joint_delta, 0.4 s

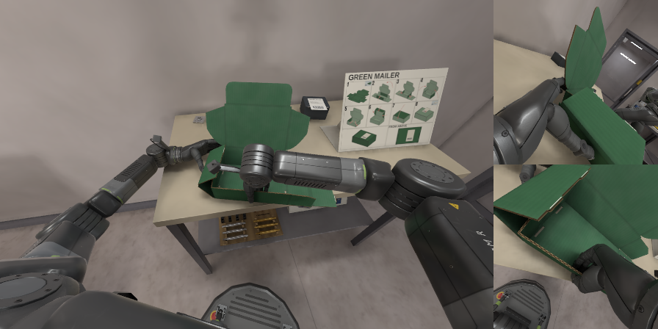R joints 81 8 -89 103 59 -91 87, 378 78 900, -29 -3 -96, 95 12 -29, 0, tips 14 45 121, 21 60 124, 4 61 124, -13 59 122, -28 61 109. L joints 34 47 -32 70 143 -65 -19, 496 224 942, -29 -94 -19, -93 33 -18, 96, tips 15 26 115, 20 -122 114, 4 -121 117, -12 -121 113, -28 -117 92. Torso joints 293. Base. Head 13 45. Camera 90 20 1384, 66 16 -73, 23 -97 -1

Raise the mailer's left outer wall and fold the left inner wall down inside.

R495501497497500505498499t504525486i500488496m500497499r500496499l500500500 L363555573686482665565499t500499500i501502502m500500500r500501500l500500500 B500500500
